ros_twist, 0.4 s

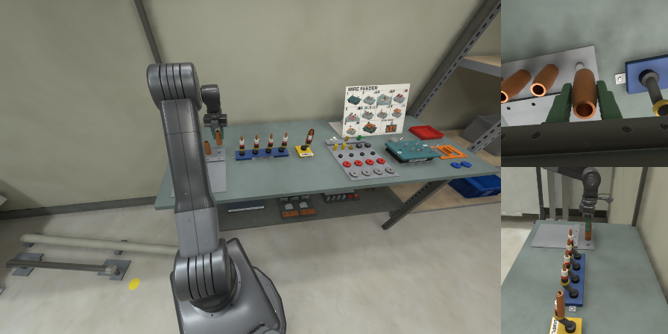R 634 -256 108, 0 0 -100, -47 -88 0, 31. Base. Camera -96 -41 620, 62 -35 -70, -49 -87 0

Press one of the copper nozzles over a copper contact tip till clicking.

twist: {linear: {x: -0.093, y: -0.136, z: 0.160}, angular: {x: 0.00, y: 0.00, z: -0.22}}
gripper: {position: 0.000}
cmd_vel: {linear: {x: 0.000, y: 0.000}, angular: {z: 0.000}}
